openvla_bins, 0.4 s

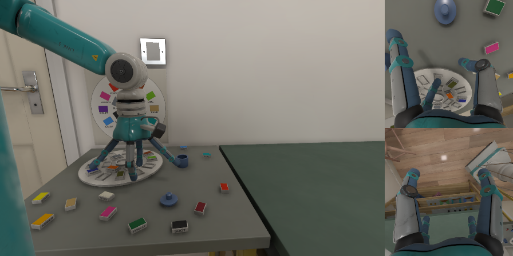R 512 52 -242, 0 97 25, -66 -19 73, 126, tips 0 -73 123, 72 0 123, 0 72 123, -72 0 123. L -129 94 413, 0 97 25, 11 25 -96, 51, tips 0 32 123, 94 0 111, 0 -32 123, -95 0 110. Base. Head 49 15. Camera 244, 0 -97 -25

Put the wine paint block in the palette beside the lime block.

128 128 128 128 128 128 255 128 128 128 128 128 128 128 128 128 128 128 128 205 140 87 128 182 143 103 128 128 128 128 128 128 128 128 128 128 128 128 128 128 128 128 128
